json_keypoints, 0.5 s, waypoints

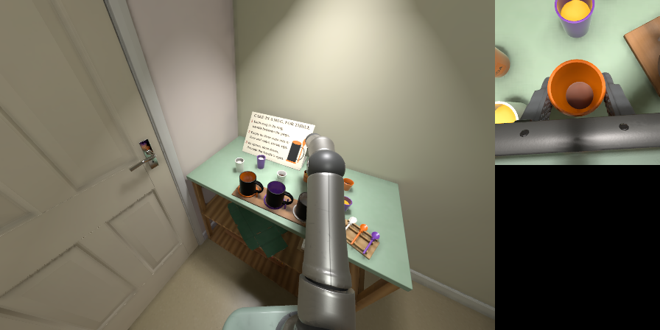R 594 -263 78, -46 -33 -83, -58 81 0, 52. Camera 18 147 667, 78 -2 -63, -3 -100 0
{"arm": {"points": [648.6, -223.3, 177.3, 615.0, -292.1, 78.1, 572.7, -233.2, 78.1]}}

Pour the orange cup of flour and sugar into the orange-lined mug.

{"arm": {"points": [652.4, -235.9, 144.5, 610.0, -307.2, 52.3, 572.4, -257.2, 52.1]}}
